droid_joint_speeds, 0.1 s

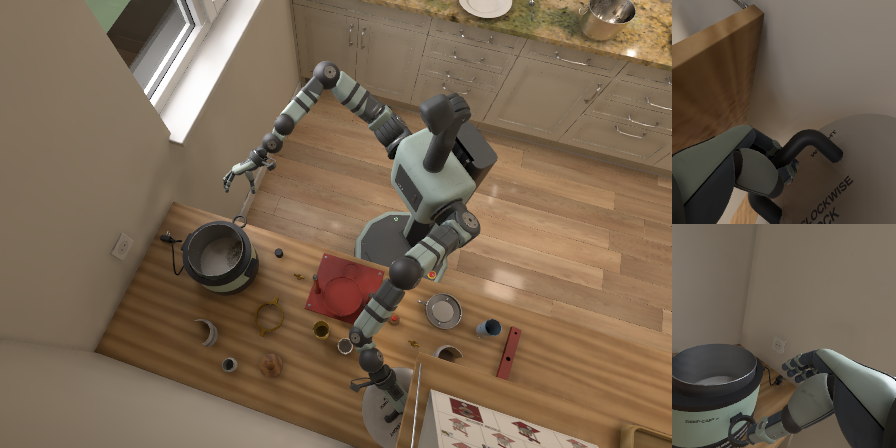R joints 141 51 34 99 20 10 -9, 645 -275 273, 44 48 -76, 87 -42 24, 76, tips 13 -5 104, 18 84 105, 4 84 105, -11 84 102. L joints 119 10 -18 64 62 -25 41, 507 593 209, -10 45 -89, 17 -87 -46, 0, tips 13 -37 100, 18 -41 105, 4 -31 98, -10 -35 100. Torso joints 746. Base. Camera 649 447 1527, -18 -33 -93, -88 47 0

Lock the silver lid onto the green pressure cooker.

[0.00, -0.01, 0.00, 0.00, 0.00, 0.00, 0.00, 0.05, 0.000, 0.000, 0.000, 0.000, 0.000, 0.000, 0.000, 0.000, 0.000, 0.000, 0.000, 0.000, 0.49, -0.28, 0.21, 0.44, -0.17, 0.20, -0.20, 1.00, 0.000, 0.000, 0.000, 0.000, 0.000, 0.000, 0.000, 0.000, 0.000, 0.000, 0.000, 0.000, 0.000, 0.000, 0.000, 0.00]
